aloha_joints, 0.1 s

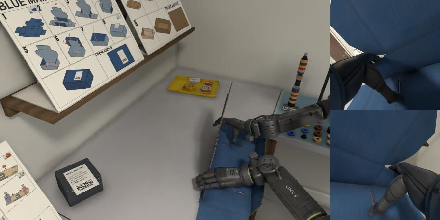R joints 17 34 -55 93 -32 -50 98, 536 -166 797, 47 10 -88, 86 -25 44, 81, tips 13 -16 100, 17 95 101, 3 96 102, -11 97 99, -24 94 82. L joints -4 6 -39 96 -61 -68 93, 455 100 794, 48 9 -87, -70 -56 -44, 81, tips 15 14 101, 18 -93 103, 4 -90 105, -10 -89 102, -24 -90 84. Torso joints 785. Base. Camera 214 722 1507, 48 -69 -54, -82 -57 0
[-0.073, 0.100, -0.673, 1.673, -1.058, -1.183, 1.625, 1.00, 0.015, 0.014, 0.101, 0.018, -0.093, 0.103, 0.004, -0.090, 0.105, -0.010, -0.089, 0.102, -0.024, -0.090, 0.084, 0.299, 0.591, -0.956, 1.629, -0.565, -0.872, 1.709, 1.00, 0.013, -0.016, 0.100, 0.017, 0.095, 0.101, 0.003, 0.096, 0.102, -0.011, 0.097, 0.099, -0.024, 0.094, 0.082, 0.785, 0.000, 0.000, 0.000]

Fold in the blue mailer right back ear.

[-0.064, 0.097, -0.680, 1.625, -1.079, -1.170, 1.657, 1.00, 0.013, 0.015, 0.101, 0.017, -0.089, 0.104, 0.004, -0.091, 0.105, -0.010, -0.090, 0.102, -0.024, -0.088, 0.086, 0.293, 0.563, -0.959, 1.590, -0.607, -0.867, 1.730, 1.00, 0.013, -0.016, 0.100, 0.018, 0.095, 0.101, 0.003, 0.096, 0.102, -0.010, 0.097, 0.098, -0.024, 0.094, 0.082, 0.784, 0.000, 0.000, 0.000]
